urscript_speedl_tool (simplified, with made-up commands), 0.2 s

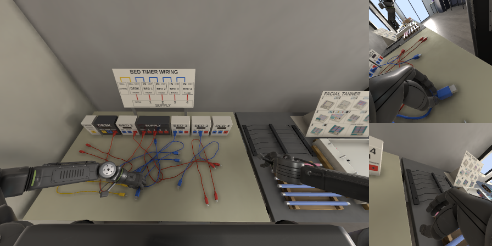R 379 572 229, -10 99 10, 71 0 71, 27, tips 13 19 104, 17 59 105, 3 59 105, -11 59 102, -23 62 91. L -230 688 144, 1 99 -14, -100 0 -8, 7, tips 13 -29 105, 18 -50 105, 3 -49 105, -11 -50 103, -23 -52 92. Base. Head 0 50. Camera 705, 0 77 64, 100 0 0

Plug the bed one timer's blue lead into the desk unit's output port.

right: speedl(in_tool([0.000, 0.000, 0.000, 0.00, 0.00, 0.00]), a=5)
right: rq_move(167)
right: set_thumb([0.000, 0.000, 0.000])
right: set_index([0.000, 0.000, 0.000])
right: set_middle([0.000, 0.000, 0.000])
right: set_ring([0.000, 0.000, 0.000])
right: set_little([0.000, 0.000, 0.000])
left: speedl(in_tool([0.000, 0.000, 0.000, 0.00, 0.00, 0.00]), a=5)
left: rq_move(224)
left: set_thumb([0.001, 0.016, -0.001])
left: set_index([-0.001, -0.011, -0.002])
left: set_middle([0.000, -0.012, 0.000])
left: set_ring([0.000, -0.013, 0.000])
left: set_little([-0.001, -0.014, -0.001])
set_base([0.000, 0.000, 0.00])
set_head([0.00, 0.00])
